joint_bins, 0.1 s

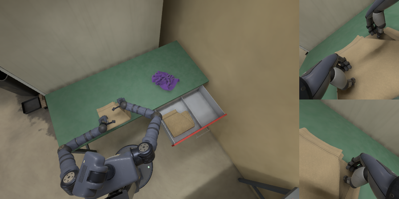R joints 52 36 -73 86 35 -52 54, 609 -140 841, -2 11 -99, 99 11 0, 21, tips 15 29 124, 21 65 125, 4 65 125, -12 65 122, -27 67 109. L joints 51 25 -86 105 13 -81 92, 493 26 843, 5 -9 -100, -99 -11 -4, 31, tips 15 -24 124, 20 -70 125, 4 -70 125, -12 -70 122, -28 -72 109. Torso joints 755. Base. Camera 47 -230 2183, 35 -15 -92, -36 -93 1

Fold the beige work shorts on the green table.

128 128 128 128 128 128 128 54 128 128 128 128 128 128 128 128 128 128 128 128 128 128 128 128 128 128 128 128 128 128 90 129 129 128 128 128 128 128 128 128 128 128 127 128 128 128 128 128 128 128
